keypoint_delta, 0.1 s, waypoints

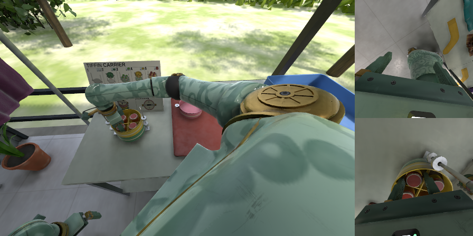R -285 491 332, 0 100 0, -65 0 76, 50. L -356 615 -58, 0 100 0, 65 0 76, 110. Base. Head -50 52. Camera 1384, 0 78 62, 100 0 0

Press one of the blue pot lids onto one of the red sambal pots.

R500488499499499500499499501 L500499500 B500500500
